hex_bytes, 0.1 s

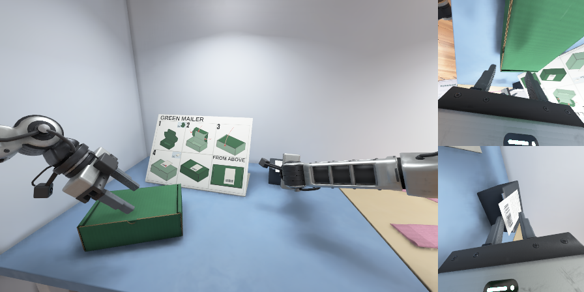R 253 290 605, 26 36 90, 10 -93 34, 32. L -211 245 366, 54 79 29, -21 -21 95, 62. Base. Head -18 18. Camera 378, 0 31 95, 100 0 0

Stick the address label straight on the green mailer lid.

800800800800800800B508008008008008008006FF800800800800800
